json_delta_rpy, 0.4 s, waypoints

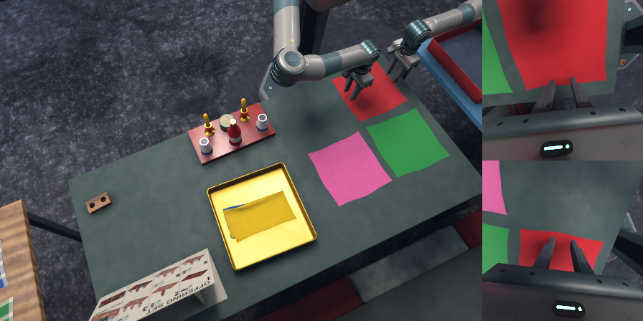R 470 -112 47, 0 0 -100, -100 -1 0, 40. L 472 102 48, 0 0 -100, -100 -1 0, 40. Base. Camera 1063 -849 1274, -38 13 -92, 41 91 -4

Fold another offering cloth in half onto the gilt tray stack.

{"right": {"position": {"x": -0.9, "y": 2.0, "z": -33.5}, "rotation": {"roll": 0.0, "pitch": 0.1, "yaw": 0.0}}, "left": {"position": {"x": -0.6, "y": 2.6, "z": -35.3}, "rotation": {"roll": -0.1, "pitch": 0.1, "yaw": 0.1}}, "base": {"forward": 0.0, "left": -0.2, "turn_left": 0.0}}
